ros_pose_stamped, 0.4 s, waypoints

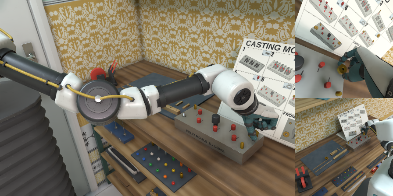R 501 -690 63, 5 -1 -100, 93 -37 5, 2, tips 0 35 124, 30 61 125, 6 44 72, -10 40 66, -21 40 59. Base. Camera -99 -854 522, 63 61 -48, 65 -75 -10
pose: {position: {x: 0.5008, y: -0.6900, z: 0.0629}, orientation: {x: 0.827, y: 0.561, z: 0.017, w: 0.021}}
gripper: {position: 0.0021}
thumb: {thumb_x: 0.0001, thumb_y: 0.0351, thumb_z: 0.1241}
index: {index_x: 0.0298, index_y: 0.0606, index_z: 0.1253}
middle: {middle_x: 0.0063, middle_y: 0.0438, middle_z: 0.0722}
ring: {ring_x: -0.0096, ring_y: 0.0400, ring_z: 0.0656}
little: {little_x: -0.0215, little_y: 0.0397, little_z: 0.0586}
base: {forward: 0.0000, left: 0.0000, turn_left: 0.000}

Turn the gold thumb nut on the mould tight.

pose: {position: {x: 0.5007, y: -0.6898, z: 0.0630}, orientation: {x: 0.827, y: 0.562, z: 0.017, w: 0.021}}
gripper: {position: 0.0000}
thumb: {thumb_x: 0.0114, thumb_y: 0.0363, thumb_z: 0.1227}
index: {index_x: 0.0206, index_y: 0.0586, index_z: 0.1237}
middle: {middle_x: 0.0063, middle_y: 0.0437, middle_z: 0.0723}
ring: {ring_x: -0.0096, ring_y: 0.0400, ring_z: 0.0657}
little: {little_x: -0.0213, little_y: 0.0397, little_z: 0.0586}
base: {forward: 0.0001, left: 0.0000, turn_left: 0.000}
